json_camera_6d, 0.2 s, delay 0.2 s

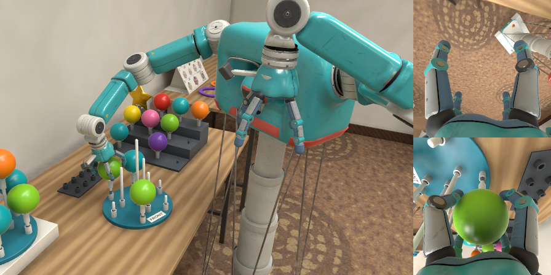R -354 113 1361, 11 71 70, -32 -64 70, 81, tips 0 -49 123, 47 0 123, 0 45 123, -47 0 123. L 113 -10 687, -7 90 43, -63 -38 68, 126, tips 0 73 123, 73 0 123, 0 -73 123, -73 0 123. Base. Camera 1602, 7 -90 -43
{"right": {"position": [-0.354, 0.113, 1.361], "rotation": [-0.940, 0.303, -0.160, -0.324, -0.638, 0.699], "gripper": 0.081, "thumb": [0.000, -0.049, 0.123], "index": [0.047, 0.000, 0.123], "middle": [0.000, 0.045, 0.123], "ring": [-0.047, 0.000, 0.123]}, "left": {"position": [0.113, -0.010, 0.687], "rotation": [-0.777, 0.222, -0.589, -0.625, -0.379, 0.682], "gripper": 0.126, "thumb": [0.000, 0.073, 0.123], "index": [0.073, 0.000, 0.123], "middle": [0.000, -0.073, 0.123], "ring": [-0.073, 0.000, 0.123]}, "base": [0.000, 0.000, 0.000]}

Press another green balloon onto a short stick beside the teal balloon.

{"right": {"position": [-0.354, 0.116, 1.363], "rotation": [-0.940, 0.303, -0.158, -0.324, -0.639, 0.698], "gripper": 0.067, "thumb": [0.000, -0.036, 0.122], "index": [0.025, -0.002, 0.120], "middle": [0.000, 0.025, 0.120], "ring": [-0.025, -0.002, 0.120]}, "left": {"position": [0.113, -0.010, 0.687], "rotation": [-0.777, 0.222, -0.589, -0.625, -0.379, 0.683], "gripper": 0.126, "thumb": [0.000, 0.073, 0.123], "index": [0.073, 0.000, 0.123], "middle": [0.000, -0.073, 0.123], "ring": [-0.073, 0.000, 0.123]}, "base": [0.000, 0.000, 0.000]}
